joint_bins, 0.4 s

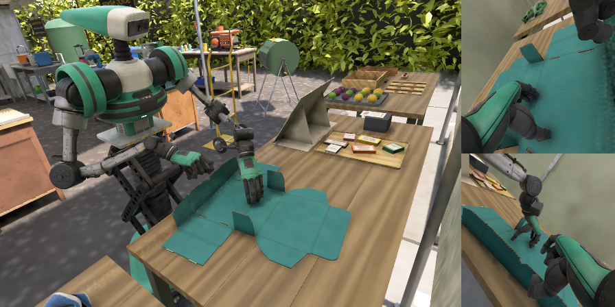R joints 0 28 -35 130 -5 -55 28, 415 -40 97, 35 13 -93, 86 36 37, 31, tips 15 15 108, 16 79 109, 6 43 74, -10 40 66, -22 39 60. L joints 38 22 -43 82 44 -58 -11, 547 49 17, 0 0 -100, -71 70 0, 78, tips 12 -3 125, 21 -95 126, 3 -96 125, -12 -97 122, -27 -96 107. Torso joints 287. Base. Camera 1037 -611 618, -57 68 -46, 79 60 -9

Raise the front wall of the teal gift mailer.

128 214 161 144 234 153 91 99 128 125 133 128 131 133 128 128 128 128 128 128 128 128 128 128 128 128 128 129 128 128 216 128 128 128 128 128 128 128 128 128 128 128 128 128 128 128 128 128 128 128
